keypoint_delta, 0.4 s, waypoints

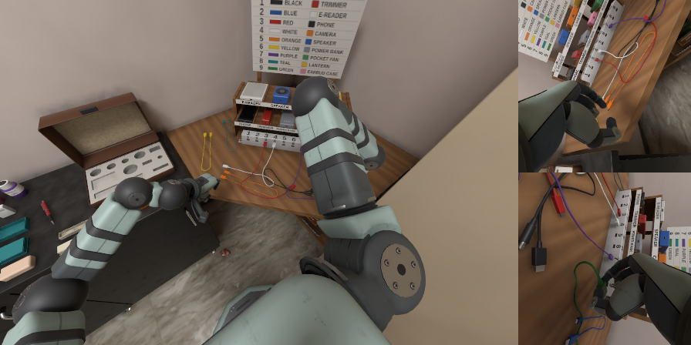R 263 558 453, 42 84 35, -63 -1 77, 6, tips 15 25 91, 15 50 92, 5 38 52, -9 36 47. L -162 535 333, -7 98 17, -51 12 -86, 11, tips 14 -22 91, 14 -56 92, 6 -36 62, -9 -34 55. Base. Head -35 52. Camera 1436, 0 78 62, 100 0 0

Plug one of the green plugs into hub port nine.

R517514528467492555465492533t500507497i501492496m500500500r500499501 L501500500496501496500500504t500500500m500500499r500500500 B500500500
